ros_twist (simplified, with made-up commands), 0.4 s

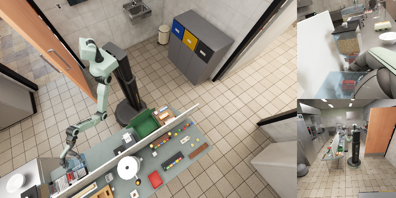R 729 293 303, 26 72 -65, 94 -35 -1, 95, tips 20 0 149, 27 114 150, 5 115 150, -16 114 145. Base. Camera 260 739 1353, -29 -31 -91, -66 75 -4

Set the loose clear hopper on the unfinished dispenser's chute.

twist: {linear: {x: 0.133, y: -0.139, z: 0.145}, angular: {x: 0.00, y: -0.01, z: 0.12}}
gripper: {position: 0.080}
thumb: {thumb_x: 0.000, thumb_y: 0.000, thumb_z: 0.000}
index: {index_x: 0.000, index_y: 0.000, index_z: 0.000}
middle: {middle_x: 0.000, middle_y: 0.000, middle_z: 0.000}
ring: {ring_x: 0.000, ring_y: 0.000, ring_z: 0.000}
cmd_vel: {linear: {x: 0.000, y: 0.000}, angular: {z: 0.000}}
